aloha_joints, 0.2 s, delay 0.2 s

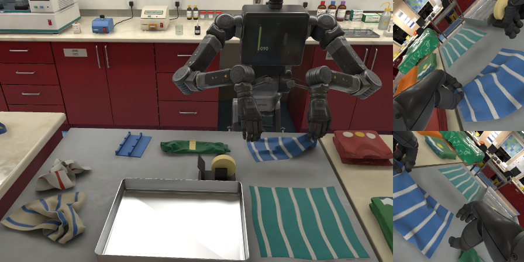R joints 52 33 -50 105 37 -81 36, 526 -122 879, 0 0 -100, 96 27 0, 51, tips 15 14 124, 21 80 125, 4 80 125, -12 81 121, -27 82 109. L joints 53 29 -56 107 28 -88 54, 513 99 870, 0 0 -100, -100 5 0, 0, tips 20 -48 121, 24 -60 127, 5 -53 124, -13 -49 122, -27 -51 110. Torso joints 276. Base. Camera 1604 -273 1520, -86 -5 -51, -5 100 0
[0.933, 0.510, -0.980, 1.874, 0.491, -1.543, 0.949, 0.00, 0.020, -0.048, 0.121, 0.024, -0.060, 0.127, 0.005, -0.053, 0.124, -0.013, -0.049, 0.122, -0.027, -0.051, 0.110, 0.904, 0.573, -0.866, 1.840, 0.641, -1.413, 0.636, 0.53, 0.015, 0.014, 0.124, 0.021, 0.080, 0.125, 0.004, 0.080, 0.125, -0.012, 0.081, 0.121, -0.027, 0.082, 0.109, 0.276, 0.000, 0.000, 0.000]

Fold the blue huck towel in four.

[0.933, 0.510, -0.980, 1.875, 0.491, -1.543, 0.949, 0.00, 0.020, -0.074, 0.106, 0.019, -0.034, 0.116, 0.004, -0.046, 0.121, -0.013, -0.049, 0.122, -0.027, -0.051, 0.110, 0.902, 0.501, -0.890, 1.830, 0.509, -1.505, 0.799, 0.53, 0.015, 0.013, 0.124, 0.021, 0.080, 0.125, 0.004, 0.079, 0.125, -0.012, 0.081, 0.121, -0.027, 0.083, 0.109, 0.276, 0.000, 0.000, 0.000]
